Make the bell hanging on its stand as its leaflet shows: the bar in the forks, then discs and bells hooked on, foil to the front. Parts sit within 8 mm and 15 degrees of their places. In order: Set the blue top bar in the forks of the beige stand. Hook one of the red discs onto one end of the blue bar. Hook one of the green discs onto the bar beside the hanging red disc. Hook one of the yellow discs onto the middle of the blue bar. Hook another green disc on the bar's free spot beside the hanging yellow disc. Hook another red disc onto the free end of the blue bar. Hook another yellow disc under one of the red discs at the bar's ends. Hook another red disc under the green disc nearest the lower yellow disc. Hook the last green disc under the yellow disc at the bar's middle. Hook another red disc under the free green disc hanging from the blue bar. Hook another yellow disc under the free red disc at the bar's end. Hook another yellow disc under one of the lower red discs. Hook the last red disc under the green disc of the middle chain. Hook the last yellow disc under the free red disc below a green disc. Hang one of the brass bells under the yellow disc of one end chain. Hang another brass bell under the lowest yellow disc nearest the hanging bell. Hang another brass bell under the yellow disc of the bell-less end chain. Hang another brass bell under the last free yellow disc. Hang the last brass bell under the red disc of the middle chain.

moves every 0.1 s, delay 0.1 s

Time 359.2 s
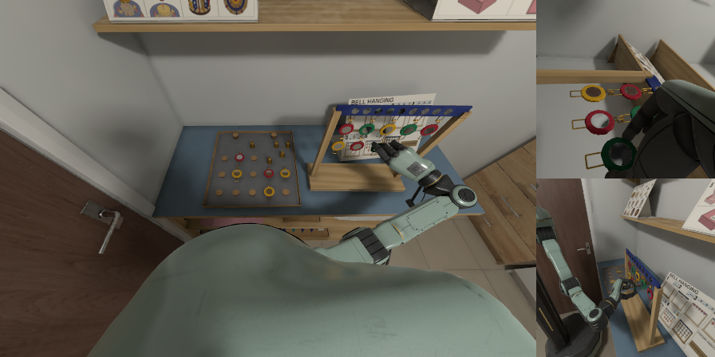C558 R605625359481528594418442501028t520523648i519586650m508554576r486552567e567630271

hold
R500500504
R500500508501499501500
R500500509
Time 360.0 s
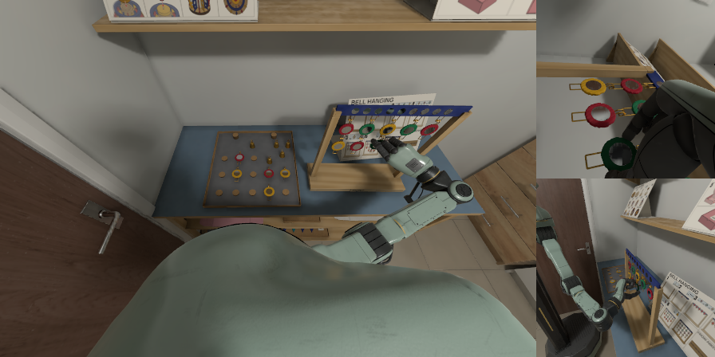C558 R606625363480528594419441500028t520523648i519586650m508554576r486552567e568627274

R499506500
R500506500
R500505500
hold
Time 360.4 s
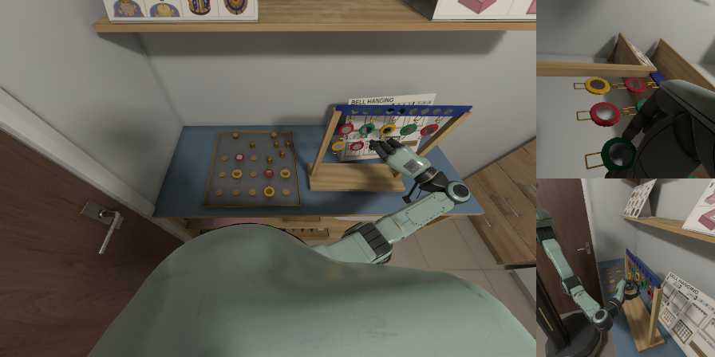C558 R606628364480528594419441500028t520523648i519586650m508554576r486552567e568627274

hold
hold
Rt501506499i501494499
Rt500499500i500499500
Ri500501500
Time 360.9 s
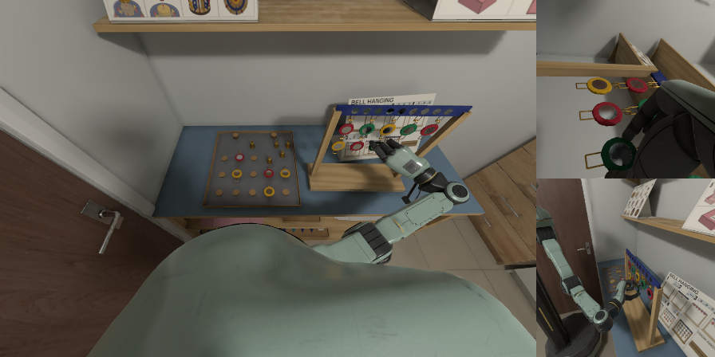C558 R606628364480528594419441500030t520521648i519587650m508554576r486552567e568628274

hold
Rt500499500i500501500
Ri500501500
Rt500495500i500505500m500500501r500500501
Rt500492500i500510500m500499506r500498505
Rt500491500i500511500m500498509r500499506
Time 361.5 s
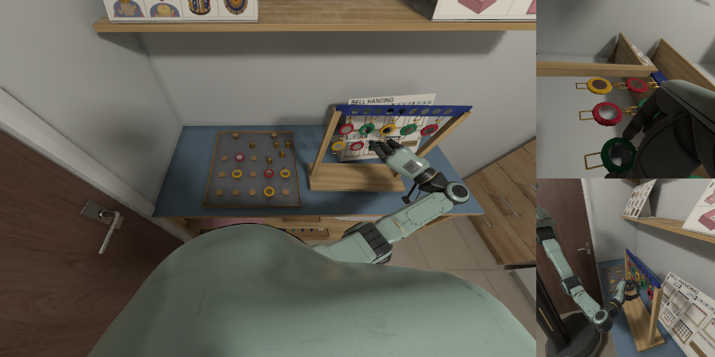C558 R606628364480528594419441500035t520518649i519591650m508554576r486552568e568628274

Rt500495500m500498509r500499506
Rm500500507r500499506
Rm500501505r500498505
R500500499r500498505
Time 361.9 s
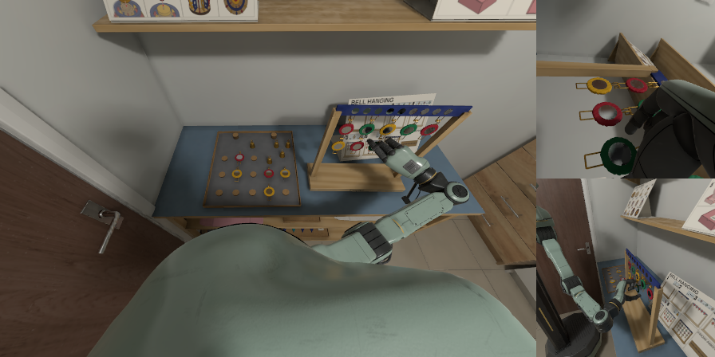C558 R606628364480528594419441500045t520512649i519600650m508552587r487550576e568628274

hold
R500500494m500500501
R499500486
R494501483498501501500
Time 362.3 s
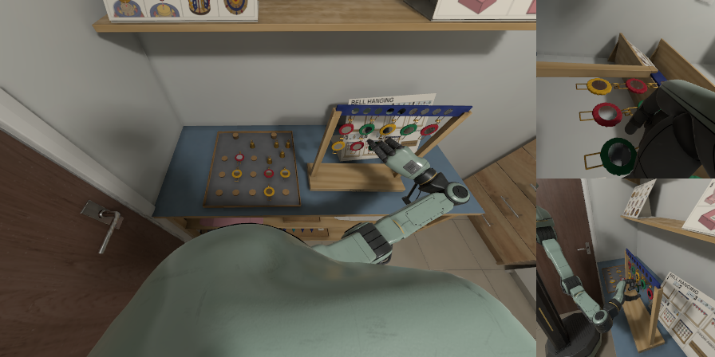C558 R606628362480528594419442500046t520512649i519600650m508553589r486548580e567629272

R485503484495503502500
R477505486493504502500
R474506487492504502500
R472505487493505502500
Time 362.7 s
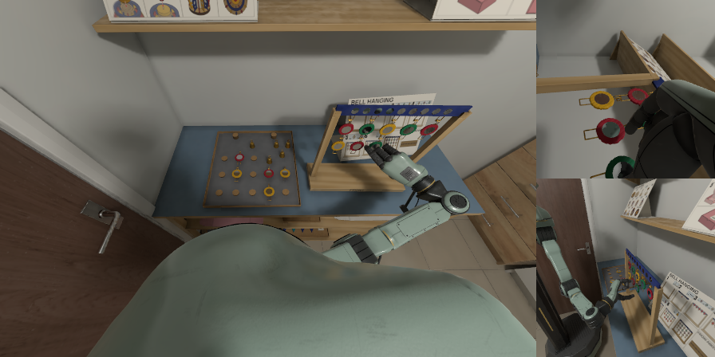C558 R599630355484536592420440509046t520512649i519600650m508553589r486548580e557641266

R471504487493506502500
R468504487493506502500
R465503488493507502500
R462503489492509501500
